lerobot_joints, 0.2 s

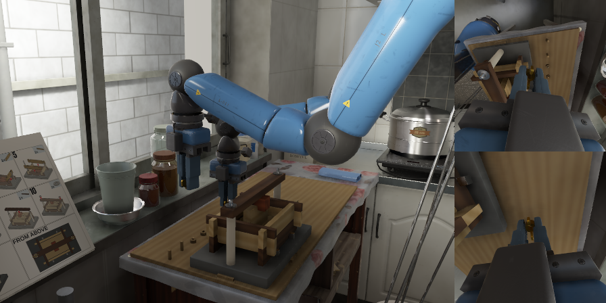R joints -12 28 53 0 -81 -75, 576 -104 63, 0 0 -100, 100 -5 0, 16. L joints -6 20 92 0 -112 75, 541 170 210, 0 -1 -100, 93 -37 0, 16. Torso joints 829. Base. Camera 97 915 496, 42 -88 -24, -90 -43 1
{"right_j1.pos": -12.0, "right_j2.pos": 27.8, "right_j3.pos": 52.9, "right_j4.pos": 0.4, "right_j5.pos": -80.6, "right_j6.pos": -75.3, "right_grip.pos": 17, "left_j1.pos": -6.1, "left_j2.pos": 19.9, "left_j3.pos": 92.1, "left_j4.pos": 0.4, "left_j5.pos": -112.2, "left_j6.pos": 74.5, "left_grip.pos": 17, "t1.pos": 829.4, "forward.pos": 0.0, "left.pos": 0.0, "turn_left.pos": 0.0}

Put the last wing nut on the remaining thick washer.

{"right_j1.pos": -11.9, "right_j2.pos": 25.8, "right_j3.pos": 65.7, "right_j4.pos": 0.4, "right_j5.pos": -91.7, "right_j6.pos": -75.2, "right_grip.pos": 0, "left_j1.pos": -6.1, "left_j2.pos": 19.9, "left_j3.pos": 92.3, "left_j4.pos": 0.4, "left_j5.pos": -112.3, "left_j6.pos": 74.5, "left_grip.pos": 0, "t1.pos": 829.5, "forward.pos": 0.0, "left.pos": 0.1, "turn_left.pos": 0.0}
